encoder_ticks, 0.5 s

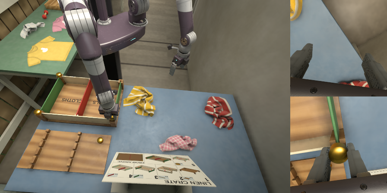R joints 17 41 37 85 -1 18 29, 423 -302 924, -1 0 -100, 70 71 -1, 33. L joints 1 26 36 88 0 30 -1, 454 196 1022, 0 0 -100, 0 100 0, 94. Torso joints 851. Base. Camera 767 -408 1644, -38 40 -83, 66 75 6
2242,2511,2464,3021,2034,2250,2375,33,2060,2343,2453,3052,2047,2392,2037,94,851,0,0,2048

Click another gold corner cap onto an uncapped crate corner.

2242,2518,2466,3016,2033,2245,2375,0,2060,2343,2453,3052,2047,2393,2037,94,851,0,0,2048
